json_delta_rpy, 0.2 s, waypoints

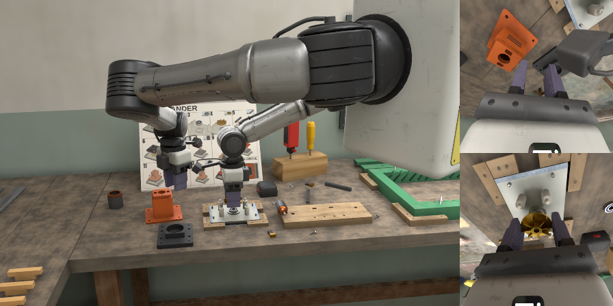R 533 76 59, 0 1 -100, 88 -48 -1, 51. L 605 218 119, 0 0 -100, -99 -17 0, 32. Base. Camera -354 673 564, 79 -53 -32, -56 -83 -2

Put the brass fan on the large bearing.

{"right": {"position": {"x": 1.1, "y": -1.6, "z": -8.9}, "rotation": {"roll": 0.0, "pitch": -0.3, "yaw": -0.1}, "grip": 0.44}, "left": {"position": {"x": 0.3, "y": -1.2, "z": -0.2}, "rotation": {"roll": -0.1, "pitch": 0.0, "yaw": 0.0}}, "base": {"forward": 0.1, "left": 0.0, "turn_left": 0.0}}
